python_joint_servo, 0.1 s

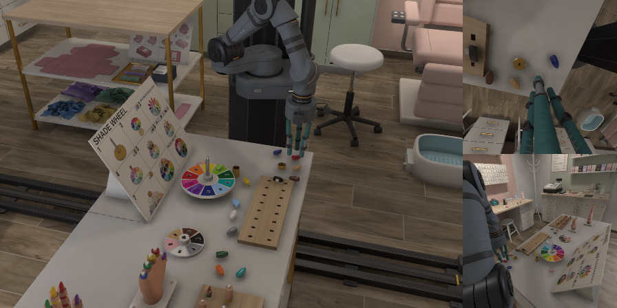R joints 65 -109 36 111 -10 38 79, 377 102 43, 0 -1 -100, -70 -71 1, 32. Torso joints 706. Base. Camera 1769 -139 985, -82 1 -57, 1 100 1
arm.servo_j([1.134, -1.906, 0.625, 1.946, -0.174, 0.670, 1.383])
arm.gripper.move(0.032)
torso.move(0.706)
base.move(0.000, 0.000, 0.000)

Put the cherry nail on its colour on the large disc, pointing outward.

arm.servo_j([1.155, -1.911, 0.638, 1.964, -0.152, 0.621, 1.356])
